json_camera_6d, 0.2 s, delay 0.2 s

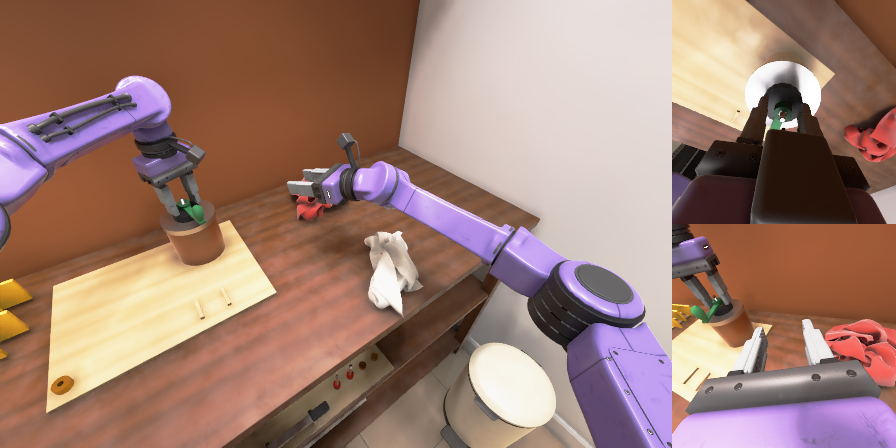R -80 -98 665, -84 -12 54, 50 -56 66, 50. L -335 -46 633, 0 76 65, 53 -55 64, 44. Base. Camera 530, 0 -76 -65
{"right": {"position": [-0.080, -0.098, 0.665], "rotation": [-0.221, -0.820, -0.528, 0.504, -0.559, 0.659], "gripper": 0.050}, "left": {"position": [-0.335, -0.046, 0.633], "rotation": [-0.848, -0.345, 0.402, 0.529, -0.553, 0.644], "gripper": 0.044}, "base": [0.000, 0.000, 0.000]}

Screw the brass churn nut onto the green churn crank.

{"right": {"position": [-0.080, -0.098, 0.665], "rotation": [-0.221, -0.820, -0.528, 0.504, -0.559, 0.659], "gripper": 0.050}, "left": {"position": [-0.340, -0.072, 0.594], "rotation": [-0.850, -0.343, 0.399, 0.526, -0.554, 0.645], "gripper": 0.044}, "base": [0.000, 0.000, 0.000]}
